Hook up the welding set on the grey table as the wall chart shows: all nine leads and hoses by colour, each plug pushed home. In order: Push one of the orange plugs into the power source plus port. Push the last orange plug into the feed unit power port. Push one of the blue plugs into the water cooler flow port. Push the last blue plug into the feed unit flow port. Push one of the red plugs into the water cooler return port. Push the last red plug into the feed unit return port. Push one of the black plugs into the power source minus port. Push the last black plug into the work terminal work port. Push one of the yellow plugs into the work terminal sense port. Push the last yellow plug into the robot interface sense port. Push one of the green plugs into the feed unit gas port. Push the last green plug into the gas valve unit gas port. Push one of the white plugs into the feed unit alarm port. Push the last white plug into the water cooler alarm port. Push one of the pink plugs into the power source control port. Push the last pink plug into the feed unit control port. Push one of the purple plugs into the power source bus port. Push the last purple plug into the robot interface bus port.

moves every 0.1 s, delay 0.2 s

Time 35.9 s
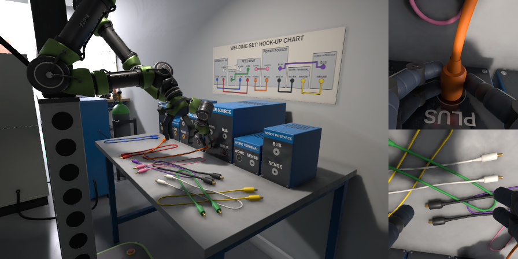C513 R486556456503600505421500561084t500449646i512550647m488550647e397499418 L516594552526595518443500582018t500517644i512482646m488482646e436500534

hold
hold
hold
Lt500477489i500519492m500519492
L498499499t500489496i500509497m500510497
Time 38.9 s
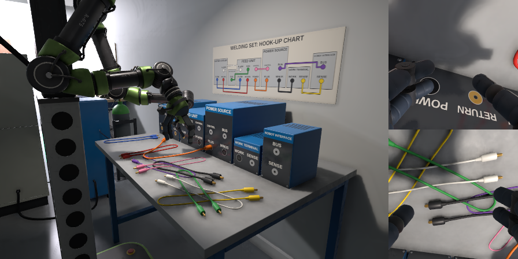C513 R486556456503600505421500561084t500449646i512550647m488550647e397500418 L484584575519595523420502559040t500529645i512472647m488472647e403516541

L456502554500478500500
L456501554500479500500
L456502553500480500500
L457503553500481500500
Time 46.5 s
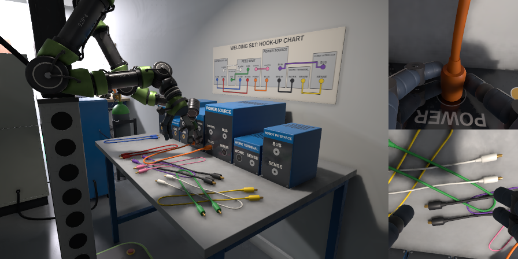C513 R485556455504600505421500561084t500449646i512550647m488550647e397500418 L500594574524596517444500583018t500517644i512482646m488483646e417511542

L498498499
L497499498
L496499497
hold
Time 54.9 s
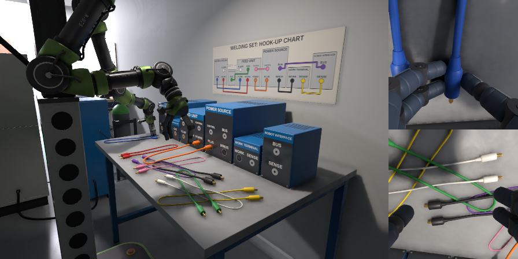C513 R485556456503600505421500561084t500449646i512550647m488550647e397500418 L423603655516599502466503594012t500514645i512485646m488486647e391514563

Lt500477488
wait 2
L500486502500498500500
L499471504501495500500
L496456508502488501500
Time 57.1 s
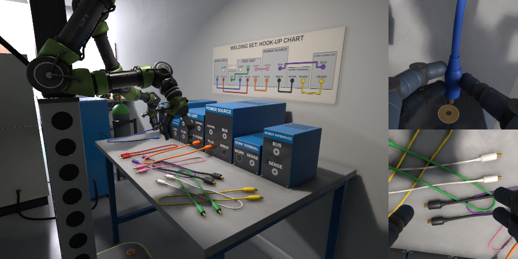C513 R486556456503600505421500561084t500449646i512550647m488550647e397500418 L425593666512599508443500582011t500514644i512485646m488486646e396510573

L510499506
L511498506501501500500
L510498506
L510498507
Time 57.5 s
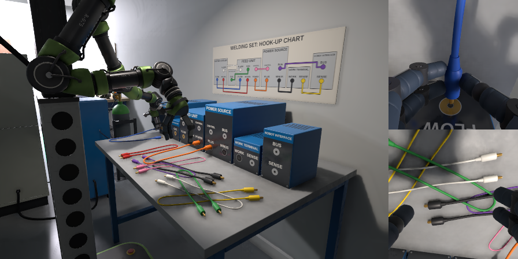C513 R486556456503600505421500561084t500449646i512550647m488550647e397500418 L429593669511599508444500583011t500514644i512485646m488486646e399508576

L511497508t500477488i500521490m500522490
L511498507
L511497507
L510497507
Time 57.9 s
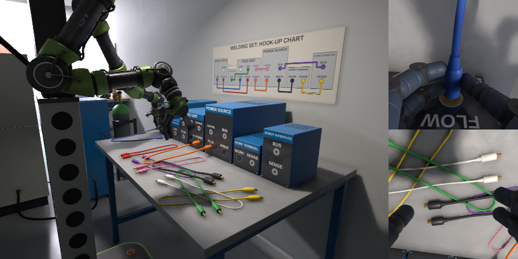C513 R485556456504600505421500561084t500449646i512550647m488550647e397500418 L431593670510599508445499583011t500514644i512485646m488486646e401506579

L509498506
hold
L507498505t500476487i500520491m500521490
L506498504
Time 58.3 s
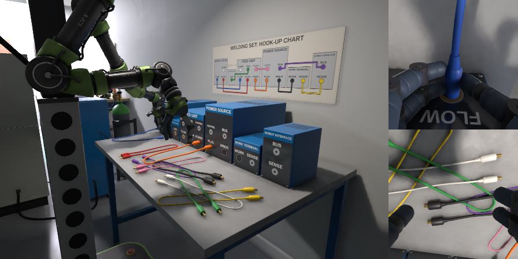C513 R485556456504600505421500561084t500449646i512550647m488550647e397500418 L432593671510599507445499583011t500514644i512485646m488486646e402505581

L503498502
L500498499
L498498498
L498499498
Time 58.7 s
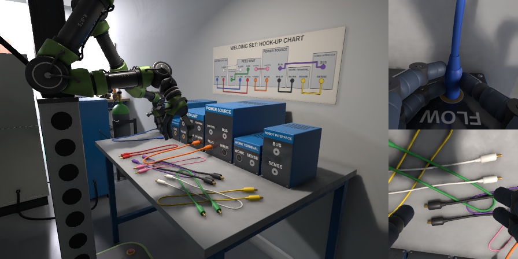C513 R485556456504600505421500561084t500449646i512550647m488550647e397500418 L432593671511599508445499584011t500513644i512485646m488486646e401506580

L498499498
hold
hold
hold
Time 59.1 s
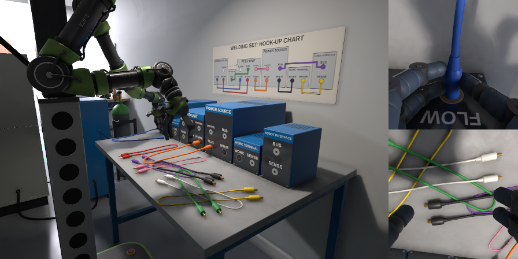C513 R486556456503600505421500561084t500449646i512550647m488550647e397500418 L432593671511599508445499584011t500513644i512485646m488486646e400507579

hold
Lt500487494i500510496m500511496
Lt500501500i500501500m500501500
Lt500501500i500499500m500499500
Lt500502500i500498500m500498500
Lt500503500i500497500m500497500
Lt500508500i500492500m500491500
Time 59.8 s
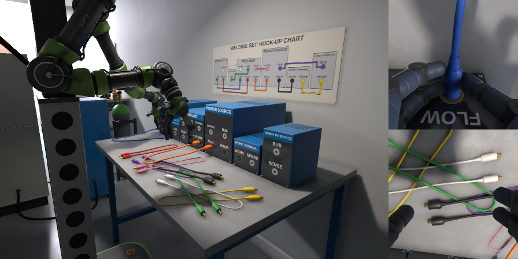C513 R486556456503600505421500561084t500449646i512550647m488550647e397499418 L432593671511599508445499584015t500516644i512483647m488484647e400507579

Lt500509501
hold
hold
hold
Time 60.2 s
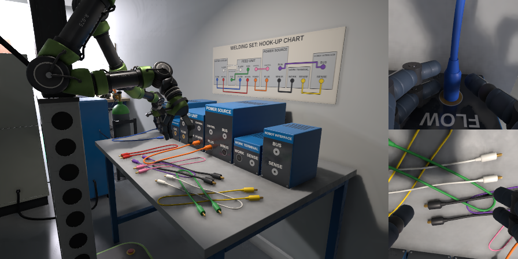C513 R485556456503600505421500561084t500449646i512550647m488550647e397500418 L431593671511599508445499583030t500524645i512477647m488477647e400507579

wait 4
L495492495
L487480487
L488473473499503499500
L499475457499509499500
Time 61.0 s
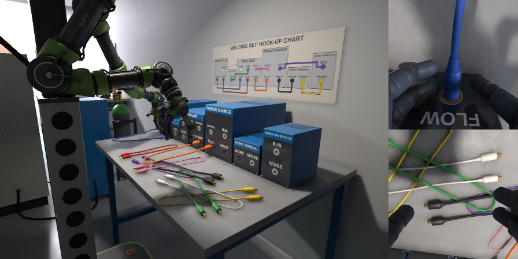C513 R486556456503600505421500561084t500449646i512550647m488550647e397500418 L431592670511599508445499584033t500525645i512475647m488475647e398509576

L513486447498514499500
L524500446498518498500
L525510453498517498500
L519516462498514498500
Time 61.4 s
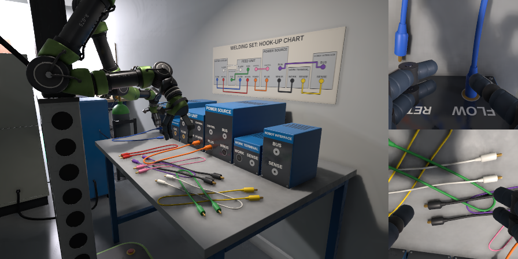C513 R485556456503600505421500561084t500449646i512550647m488550647e397500418 L431585656513599506454501589033t500526645i512475647m488475647e393515560

L511514473499508499500
hold
L501503494
hold
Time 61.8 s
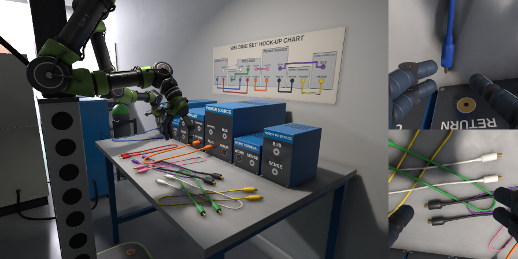C513 R486556456503600505421500561084t500449646i512550647m488550647e397500418 L438590644515599502468503595033t500526645i512475647m488475647e390516554

hold
L500509499t500498499i500502499m500503499
L499520498499500500500t500490497i500508498m500509497
L499527498t500498500i500502500m500503500
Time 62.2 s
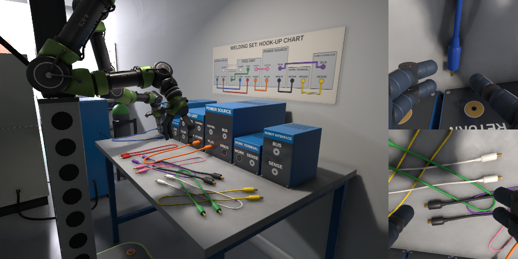C513 R486556456503600505421500561084t500449646i512550647m488550647e397500418 L438590643515599502469503595033t500525645i512475647m488475647e390516554

L499528498t500490497i500507498m500508498
L499525498t500502502i500499501m500498501
L500520499t500496499i500504499m500503499
L500512499t500505502i500498501m500497501
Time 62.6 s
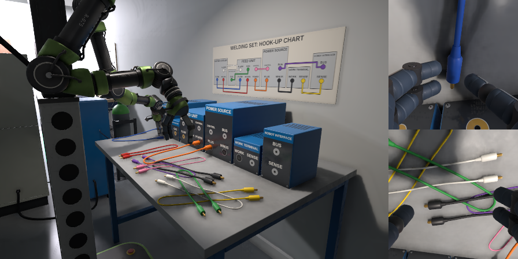C513 R486556456503600505421500561084t500449646i512550647m488550647e397500418 L438599642515599501469504595019t500518643i512481645m488482645e392516556

Li500498501
Lm500497501
hold
hold
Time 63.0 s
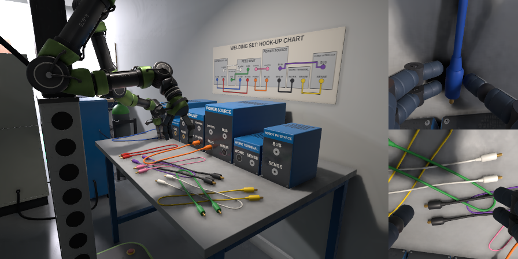C513 R486556456503600505421500561084t500449646i512550647m488550647e397500418 L438604642515599501469504595024t500521645i512480646m488480646e393516557

Lt500496500i500504500m500504500
hold
Li500504500m500504500
Lt500496500i500504500m500504500
Lt500496500i500504500m500504500
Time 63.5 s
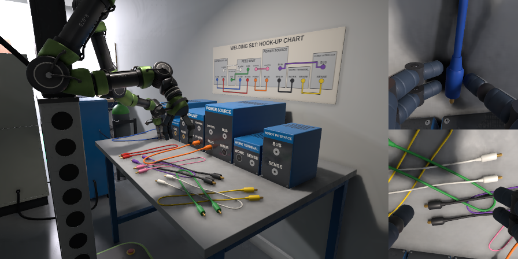C513 R486556456503600505421500561084t500449646i512550647m488550647e397500418 L438604642515599501469504595018t500518645i512482646m488482646e393516557

Lt500499500i500504500m500505500
Lt500496499i500503499m500503499
Lt500486494i500510496m500510496
Lt500476488i500517492m500517492
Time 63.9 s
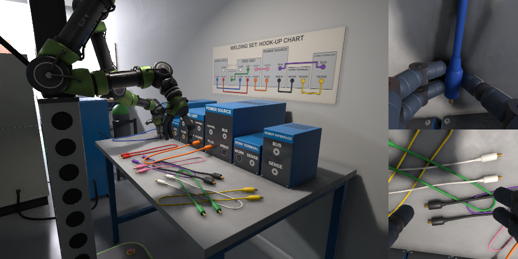C513 R486556456503600505421500561084t500449646i512550647m488550647e397500418 L438603642515599501469504595014t500517646i512485647m488485647e393516557

Lt500475486i500519491m500519491
Lt500475487i500520491m500520491
Lt500476488
hold
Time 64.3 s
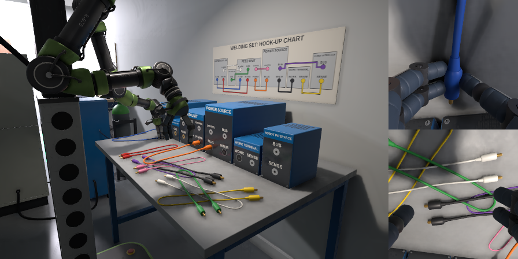C513 R486556456503600505421500561084t500449646i512550647m488550647e397500418 L438604642515599501469504595011t500514644i512485646m488486646e393516557

Lt500479489i500518492m500518492
Lt500484493i500514495m500514494
hold
L500498498
L505487492500499500500
L512473483500498500500
L520462470501495500500
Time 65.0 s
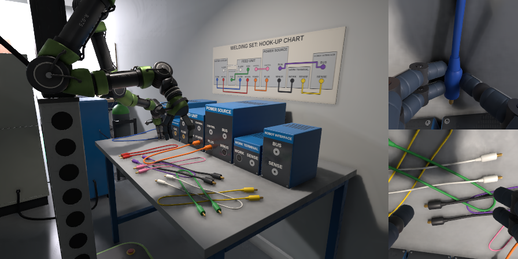C513 R486556456503600505421500561084t500449646i512550647m488550647e397500418 L438603641515599501468504595011t500514644i512485646m488486646e392516556

L526458458501491500500t500482492i500515494m500515494
L529466447501488500500t500480490i500517492m500517492
L530476439501487501500t500477488i500520491m500519491
L530489434501486501500t500476488m500520491
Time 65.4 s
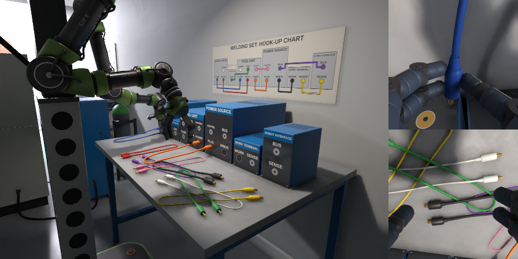C513 R485556456503600505421500561084t500449646i512550647m488550647e397500418 L447590629515599504460502592011t500514644i512485646m488486646e389517548

L532497434501487501500
L534506444500489501500i500520491
L537512459500492501500
L535516480
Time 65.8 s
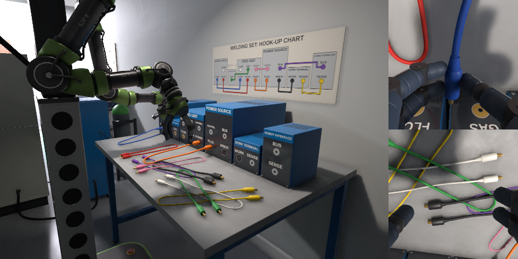C513 R485556456503600505421500561084t500449646i512550647m488550647e397500418 L458587607513599508446500584011t500514644i512486646m488486646e388518543

L529516496499498500500
L518511503
hold
Lt500479490i500518492m500518492
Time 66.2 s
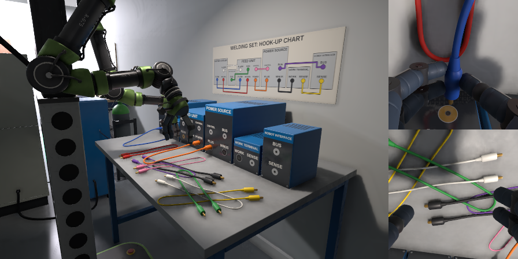C513 R486556456503600505421500561084t500449646i512550647m488550647e397500418 L468593603512599508443500582011t500514644i512486646m488486646e397516547

Lt500484493i500514494m500514494
hold
hold
L502500503
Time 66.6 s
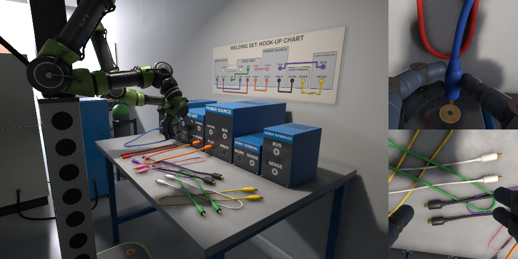C513 R486556456503600505421500561084t500449646i512550647m488550647e397500418 L469593603512599508443500582011t500514644i512485646m488486646e398516547

L506500505500501500500
L508500507
L509500507
L509499508
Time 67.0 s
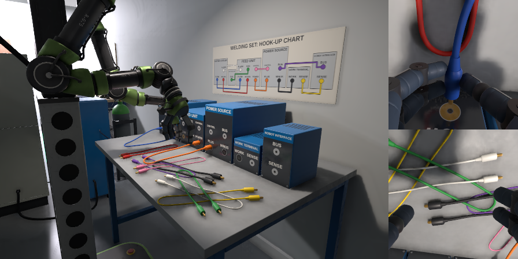C513 R486556456503600505421500561084t500449646i512550647m488550647e397500418 L471593605512599508444500583011t500514644i512485646m488486646e400516548

L509499507501500500500
L510498507
L510498507
L511497508t500481492i500516493m500517493
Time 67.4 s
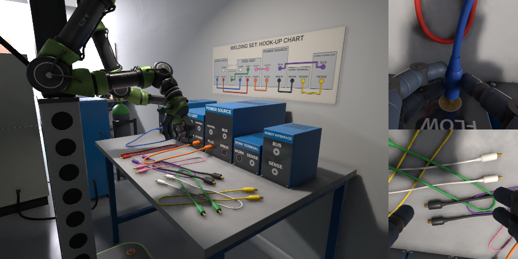C513 R486556456503600505421500561084t500449646i512550647m488550647e397500418 L474594607511599508444500583011t500514644i512485646m488486646e403515550

L511498508t500479490i500519492m500519492
L510497507t500477488i500520491m500521491
L510497507
L509498506
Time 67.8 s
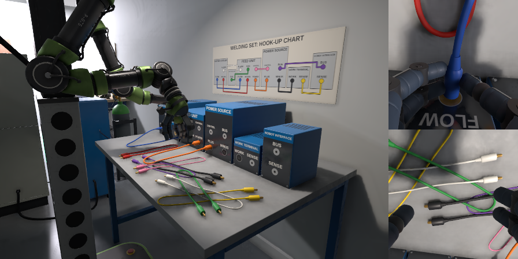C513 R485556456504600505421500561084t500449646i512550647m488550647e397500418 L475593609511599508444500583011t500514644i512486646m488486646e406514552

L507499505
Lt500476487m500520491
hold
L503499502
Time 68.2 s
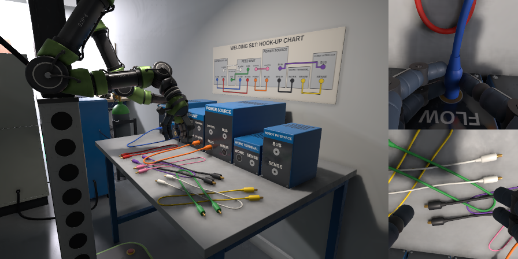C513 R485556456504600505421500561084t500449646i512550647m488550647e397500418 L476593609511599508444500583011t500514644i512485646m488486646e407513552

L500499499
L498499498
L497499498
hold
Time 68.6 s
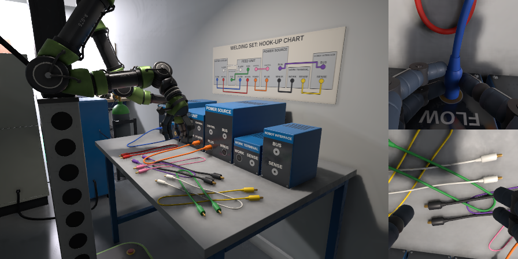C513 R486556456503600505421500561084t500449646i512550647m488550647e397500418 L476593609512599508444500583011t500514644i512485646m488486646e406514551

hold
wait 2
Lt500482492i500515494m500515494
Lt500494497i500505498m500505498
Lt500501500i500499500m500499500
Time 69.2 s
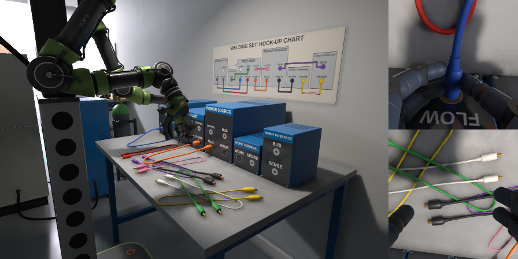C513 R486556456503600505421500561084t500449646i512550647m488550647e397500418 L476593609512599509444500583012t500514644i512485646m488485646e405514551

Lt500502500i500498500m500498500
Lt500503500i500497500m500497500
L498500499t500503500i500496500m500496500
Lt500509500i500493500m500492500
Lt500508501i500494500
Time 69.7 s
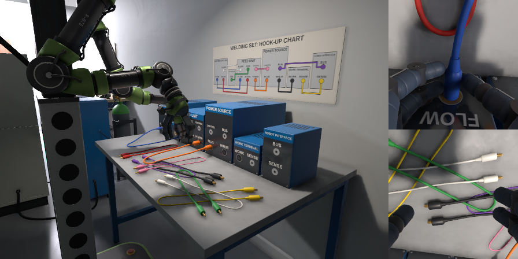C513 R486556456503600505421500561084t500449646i512550647m488550647e397500418 L475593608512599508444500583018t500518644i512482646m488482646e405514551

Li500495500
hold
hold
hold
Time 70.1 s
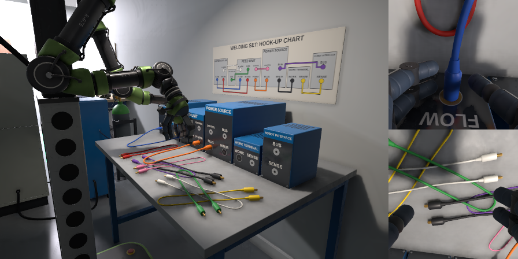C513 R486556456503600505421500561084t500449646i512550647m488550647e397500418 L475593608512599508444500583033t500525645i512475646m488475646e405514551

hold
Lt500501500
L498497498
L490488492
L480479485500499500500
L472474477500489500500
L467476472500478500500
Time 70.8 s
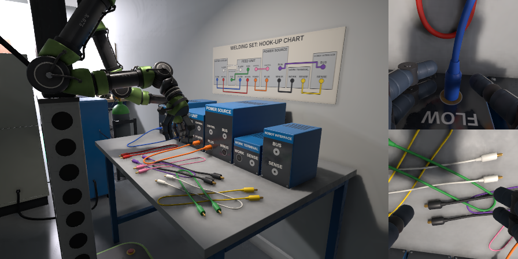C513 R486556456503600505421500561084t500449646i512550647m488550647e397500418 L473590606512599509443500582034t500526645i512475646m488475646e401515549

L468483470500467500500
L470490470500460499500
L471496471500458494500
L472500471501458487500
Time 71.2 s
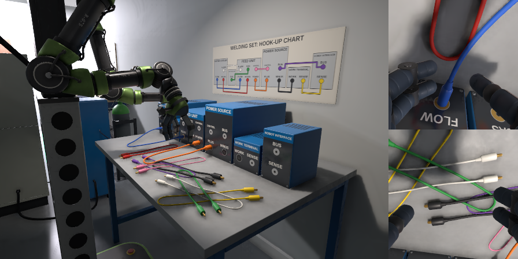C513 R485556456503600505421500561084t500449646i512550647m488550647e397500418 L462583596509599512419500559034t500526645i512475646m488475646e393517544

L472502473501459482500
L474503475501459480500
L476502477499459481500
L479502479496459483500
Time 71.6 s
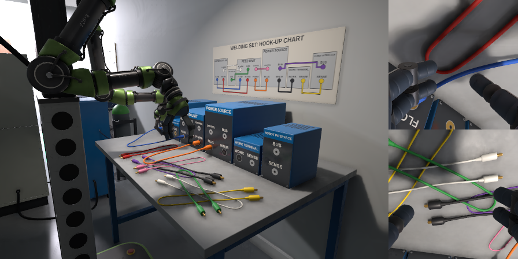C513 R486556456503600505421500561084t500449646i512550647m488550647e397500418 L453584587520596521402517514034t500526645i512475646m488475646e381518538

L482502482494459486500
L485502484493460489500
L486502484491460491500
L485502484490460493500
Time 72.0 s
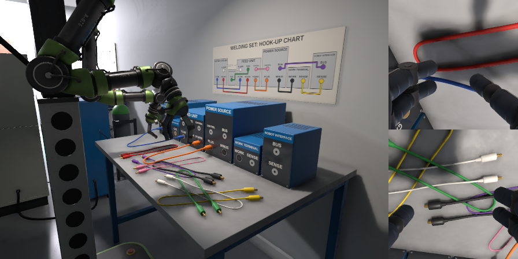C513 R485556456503600505421500561084t500449646i512550647m488550647e397500418 L446585580525593528413534465034t500526645i512475646m488475646e371518534

L485501484489460496500
L485501484488459498500
L485501484487459501500
L484501483486458503500
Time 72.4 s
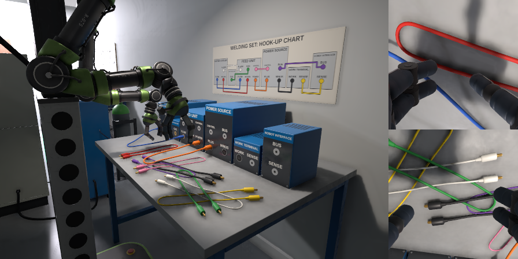C513 R485556456503600505421500561084t500449646i512550647m488550647e397500418 L441585575517595527442532425034t500526645i512475646m488475646e367517531

L483502482485458506500
L481502480484458508500
L479503478484458512500
L477503476484459513500
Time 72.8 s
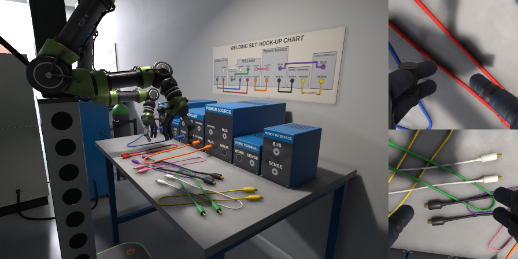C513 R485556456503600505421500561084t500449646i512550647m488550647e397500418 L435586568501599515486515402034t500526645i512475646m488475646e367517529

L476503475488458510500
L474503474493458505500
L475502474497460502500
L476502475499464500500
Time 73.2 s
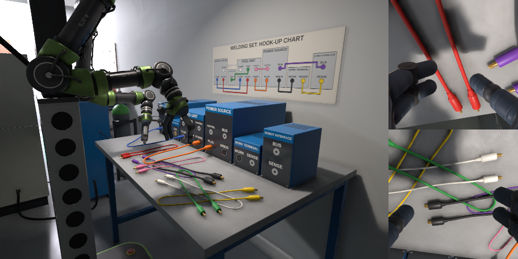C513 R486556456503600505421500561084t500449646i512550647m488550647e397500418 L427587559486599495535501406034t500526645i512475646m488475646e363515524

L479502478500471500500
L482502482501479500500
L488501489501488500500
hold
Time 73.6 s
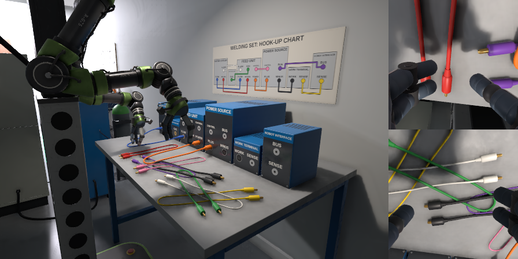C513 R485556456503600505421500561084t500449646i512550647m488550647e397500418 L419588551488599490567500426034t500526645i512475646m488475646e354510512

hold
hold
hold
hold
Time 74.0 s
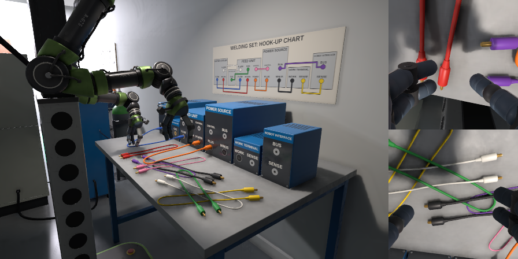C513 R485556456503600505421500561084t500449646i512550647m488550647e397500418 L418588550489599490571501429034t500526645i512475646m488475646e352509510

hold
hold
L500501500
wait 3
B499501500
B494508500
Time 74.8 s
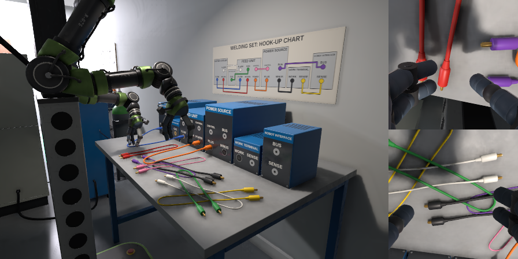C513 R485556456503600505421500561084t500449646i512550647m488550647e397500418 L418588550489599490571501429034t500526645i512475646m488475646e352509510

L500500501 B485518500
B479526500
B479526500
B486518500
